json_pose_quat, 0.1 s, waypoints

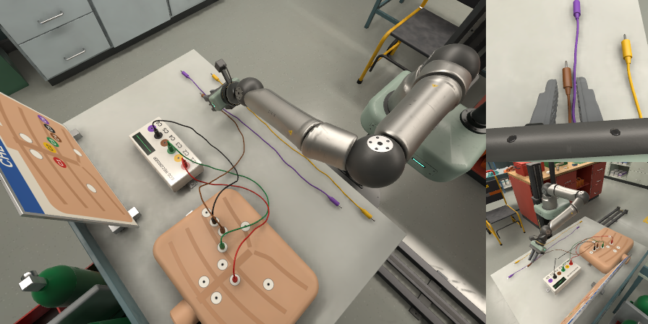R 425 -486 38, 7 -75 -66, -100 -9 0, 21. Camera 766 24 741, -32 -32 -89, -74 67 2
{"arm": {"position": [0.425, -0.486, 0.038], "rotation": [0.280, 0.673, -0.613, 0.305], "gripper": 0.021}}

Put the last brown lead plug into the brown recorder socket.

{"arm": {"position": [0.426, -0.496, 0.030]}}
